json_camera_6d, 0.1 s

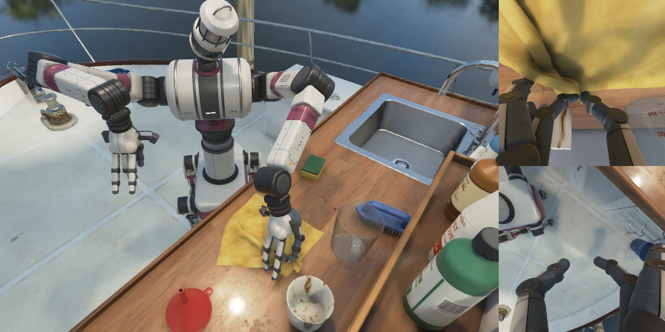R -334 8 856, 3 75 66, -4 66 -75, 37, tips 0 -28 145, 23 100 131, 0 26 147, -23 100 131. L 121 247 802, 27 89 37, 81 -42 41, 0, tips 0 6 146, 23 -77 145, 0 -11 148, -23 -83 143. Camera 762, 0 -73 -69
{"right": {"position": [-0.334, 0.008, 0.856], "rotation": [0.999, 0.006, -0.051, -0.042, 0.661, -0.749], "gripper": 0.037, "thumb": [0.000, -0.028, 0.145], "index": [0.023, 0.100, 0.131], "middle": [0.000, 0.026, 0.147], "ring": [-0.023, 0.100, 0.131]}, "left": {"position": [0.121, 0.247, 0.802], "rotation": [-0.518, -0.185, 0.835, 0.811, -0.416, 0.411], "gripper": 0.000, "thumb": [0.000, 0.006, 0.146], "index": [0.023, -0.077, 0.145], "middle": [0.000, -0.011, 0.148], "ring": [-0.023, -0.083, 0.143]}}

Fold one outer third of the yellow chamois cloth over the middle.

{"right": {"position": [-0.305, 0.028, 0.850], "rotation": [0.978, 0.106, -0.182, -0.207, 0.633, -0.746], "gripper": 0.036, "thumb": [0.000, -0.028, 0.146], "index": [0.023, 0.103, 0.128], "middle": [0.000, 0.026, 0.147], "ring": [-0.023, 0.103, 0.128]}, "left": {"position": [0.121, 0.247, 0.802], "rotation": [-0.518, -0.186, 0.835, 0.811, -0.416, 0.411], "gripper": 0.001, "thumb": [0.000, -0.008, 0.139], "index": [0.023, -0.077, 0.145], "middle": [0.000, 0.010, 0.138], "ring": [-0.023, -0.089, 0.140]}}
